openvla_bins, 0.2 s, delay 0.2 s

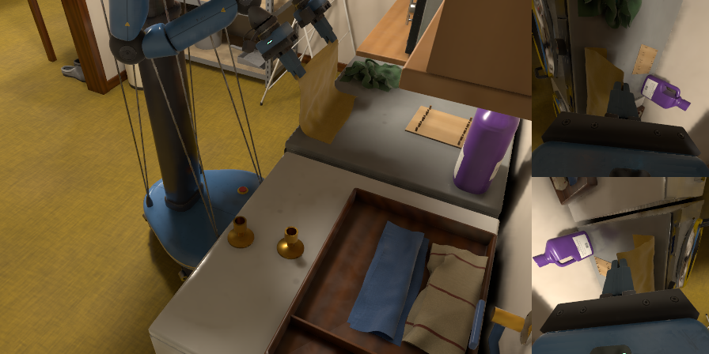R 86 -271 1151, 60 76 26, -66 27 70, 2. L 191 -408 1303, 60 75 26, 65 -27 -70, 2. Base. Camera 1610, 0 -74 -67

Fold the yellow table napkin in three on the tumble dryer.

125 129 131 128 128 128 8 125 129 131 128 128 128 8 128 128 128
